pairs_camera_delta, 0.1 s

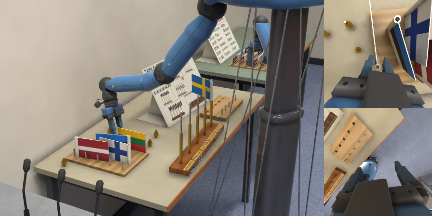R 521 -246 2624, 1 91 40, 89 -19 41, 94. L -212 107 2271, 19 96 22, -70 29 -66, 31. Base. Camera 1865, -1 -92 -40

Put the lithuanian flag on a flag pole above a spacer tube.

R: position x=+0 y=+0 z=+0 | L: position x=+0 y=+13 z=+6 rotation rx=+0.1 ry=-0.1 rz=+0.2 | base forward=+0 left=+0 turn_left=+0.0
